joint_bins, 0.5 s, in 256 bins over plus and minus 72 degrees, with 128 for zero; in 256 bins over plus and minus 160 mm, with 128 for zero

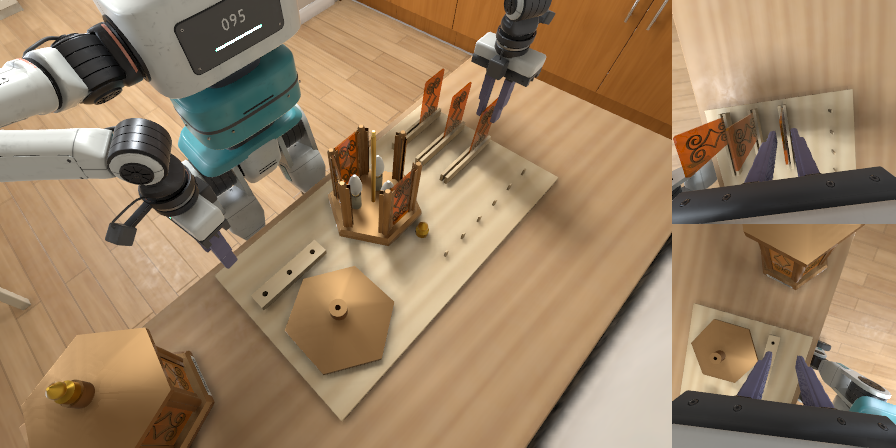R joints 132 58 -127 122 -72 79 136, 372 -260 213, 0 0 -100, -98 -18 0, 44. L joints 110 66 -118 94 97 -80 -62, 462 410 142, 0 0 -100, 100 5 0, 26. Torso joints 367. Base. Camera 763 -265 781, -43 29 -85, 66 75 -8

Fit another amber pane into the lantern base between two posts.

128 128 128 128 128 128 128 87 128 128 128 128 128 128 128 0 128 128 128 128
